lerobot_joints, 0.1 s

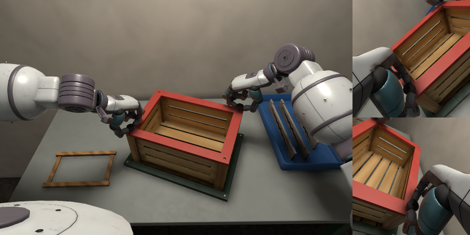R joints 122 41 -71 80 109 -78 -42, 839 -157 193, 0 0 -100, 17 98 0, 10, tips 24 36 133, 26 78 135, 9 55 79. L joints -20 117 67 134 75 -65 60, 615 178 191, -1 0 -100, -96 27 1, 11, tips 24 -35 133, 26 -78 135, 9 -56 78. Torso joints 285. Base. Camera 191 -175 764, 65 28 -71, 36 -93 -3
{"right_j1.pos": 122.2, "right_j2.pos": 41.5, "right_j3.pos": -70.9, "right_j4.pos": 79.7, "right_j5.pos": 109.1, "right_j6.pos": -78.1, "right_j7.pos": -42.1, "right_grip.pos": 9, "right_thumb_x.pos": 24.4, "right_thumb_y.pos": 35.8, "right_thumb_z.pos": 132.9, "right_index_x.pos": 26.4, "right_index_y.pos": 78.4, "right_index_z.pos": 134.8, "right_middle_x.pos": 8.9, "right_middle_y.pos": 55.0, "right_middle_z.pos": 79.3, "left_j1.pos": -20.0, "left_j2.pos": 116.9, "left_j3.pos": 67.3, "left_j4.pos": 134.2, "left_j5.pos": 75.0, "left_j6.pos": -64.7, "left_j7.pos": 60.4, "left_grip.pos": 9, "left_thumb_x.pos": 24.1, "left_thumb_y.pos": -35.4, "left_thumb_z.pos": 133.2, "left_index_x.pos": 26.3, "left_index_y.pos": -77.5, "left_index_z.pos": 135.2, "left_middle_x.pos": 8.6, "left_middle_y.pos": -56.2, "left_middle_z.pos": 78.5, "t1.pos": 284.7, "forward.pos": 0.0, "left.pos": 0.0, "turn_left.pos": 0.0}

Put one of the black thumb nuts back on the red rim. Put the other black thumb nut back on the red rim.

{"right_j1.pos": 121.9, "right_j2.pos": 41.5, "right_j3.pos": -70.9, "right_j4.pos": 79.8, "right_j5.pos": 109.0, "right_j6.pos": -77.9, "right_j7.pos": -42.2, "right_grip.pos": 0, "right_thumb_x.pos": 24.7, "right_thumb_y.pos": 40.7, "right_thumb_z.pos": 130.8, "right_index_x.pos": 26.5, "right_index_y.pos": 72.8, "right_index_z.pos": 132.6, "right_middle_x.pos": 8.9, "right_middle_y.pos": 55.0, "right_middle_z.pos": 79.2, "left_j1.pos": -20.2, "left_j2.pos": 116.9, "left_j3.pos": 67.1, "left_j4.pos": 134.2, "left_j5.pos": 74.7, "left_j6.pos": -64.5, "left_j7.pos": 60.5, "left_grip.pos": 0, "left_thumb_x.pos": 24.6, "left_thumb_y.pos": -41.2, "left_thumb_z.pos": 131.1, "left_index_x.pos": 27.4, "left_index_y.pos": -70.9, "left_index_z.pos": 132.6, "left_middle_x.pos": 8.7, "left_middle_y.pos": -55.4, "left_middle_z.pos": 78.8, "t1.pos": 284.7, "forward.pos": 0.0, "left.pos": 0.0, "turn_left.pos": 0.0}
